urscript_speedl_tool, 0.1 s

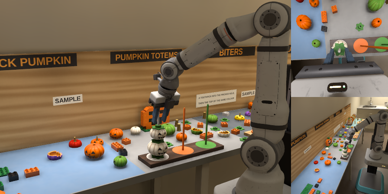R 57 356 1178, -19 94 29, 84 0 54, 35. Base. Camera 1334, 0 22 98, 100 -1 0

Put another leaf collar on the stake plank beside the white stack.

speedl(in_tool([-0.091, 0.002, -0.063, 0.00, 0.00, 0.00]), a=5)
rq_move(173)
set_base([0.000, 0.000, 0.00])
